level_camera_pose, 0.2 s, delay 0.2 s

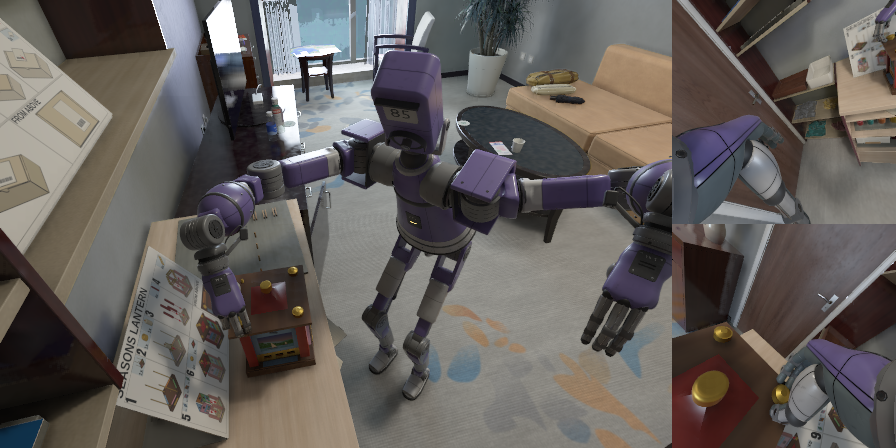R -247 683 495, -1 100 4, 42 4 -91, 31, tips 15 24 124, 24 70 125, 6 69 125, -10 40 66. L 426 525 371, 0 100 0, 66 0 75, 96, tips 15 12 123, 21 -106 124, 4 -106 125, -13 -107 122. Base. Camera 893, -3 63 77, 100 4 0
R438671374499600504542504409031t500500500i500500500m500500500r500500500 L607631343500600500566500575096t500500500i500500500m500500500r500500500 B500500500

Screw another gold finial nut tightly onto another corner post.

R438671374499600504540504409020t500506500i500496500m500494500
